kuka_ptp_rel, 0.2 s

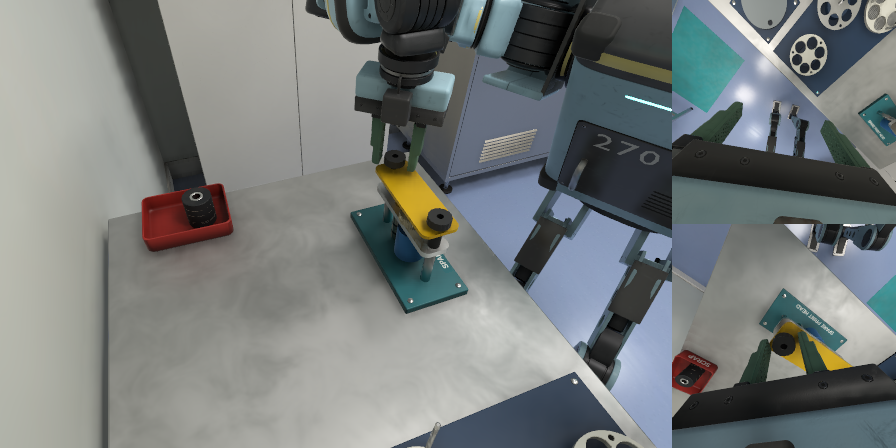R joints 136 64 -84 123 -73 103 -139, 406 -296 135, 0 0 -100, -33 94 0, 39. L joints 151 30 -96 95 -62 98 -115, 483 130 216, 0 0 -100, 0 -100 0, 110. Torso joints 364. Base. Camera 837 -53 491, -55 -44 -71, -63 77 1

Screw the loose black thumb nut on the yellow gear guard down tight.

R: PTP_REL {A1 1.08, A2 -0.06, A3 -1.11, A4 0.04, A5 0.26, A6 -0.36, A7 -7.47}
R: GRIP(0.1)
L: PTP_REL {A1 0.06, A2 0.04, A3 0.03, A4 0.01, A5 0.03, A6 0.04, A7 0.00}
